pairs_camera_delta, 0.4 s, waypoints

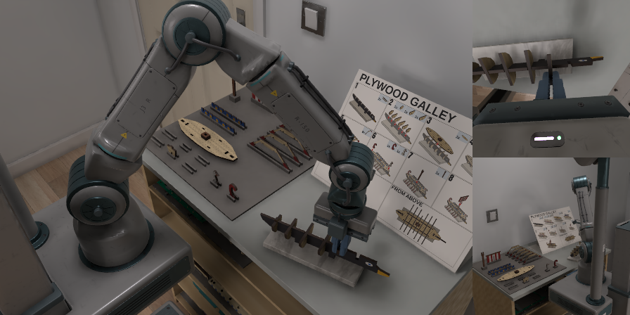R 215 186 941, 6 76 65, 85 31 -43, 5. Base. Camera 840, -5 -76 -65

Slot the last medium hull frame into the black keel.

position x=+1 y=+8 z=+7 rotation rx=-0.3 ry=-0.2 rz=+0.1 grip=-5 | base forward=+0 left=+0 turn_left=+0.0
